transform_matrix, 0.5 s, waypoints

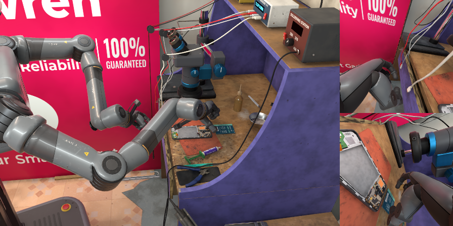R 769 -190 142, 59 -21 -78, 45 89 11, 31, tips 17 14 110, 27 79 112, 6 44 75, -13 41 66. L 558 -27 80, 69 -25 -68, -14 -97 21, 10, tips 17 -28 107, 26 -65 109, 6 -44 75, -13 -40 67. Base. Camera 185 -990 887, 35 73 -58, 90 -43 0
right matrix: -0.667 0.449 0.594 0.769 0.412 0.887 -0.207 -0.190 -0.621 0.106 -0.777 0.142; gripper: 0.031; thumb: 0.017 0.014 0.110; index: 0.027 0.079 0.112; middle: 0.006 0.044 0.075; ring: -0.013 0.041 0.066
left matrix: 0.710 -0.140 0.690 0.558 0.048 -0.968 -0.245 -0.027 0.703 0.207 -0.681 0.080; gripper: 0.010; thumb: 0.017 -0.028 0.107; index: 0.026 -0.065 0.109; middle: 0.006 -0.044 0.075; ring: -0.013 -0.040 0.067
base: 0.000 0.000 0.000

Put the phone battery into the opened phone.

right matrix: -0.662 0.448 0.601 0.785 0.410 0.888 -0.210 -0.193 -0.627 0.107 -0.772 0.137; gripper: 0.029; thumb: 0.017 0.013 0.114; index: 0.027 0.080 0.116; middle: 0.006 0.043 0.074; ring: -0.013 0.040 0.065
left matrix: 0.710 -0.140 0.691 0.557 0.048 -0.968 -0.245 -0.027 0.703 0.207 -0.680 0.081; index: 0.025 -0.065 0.109
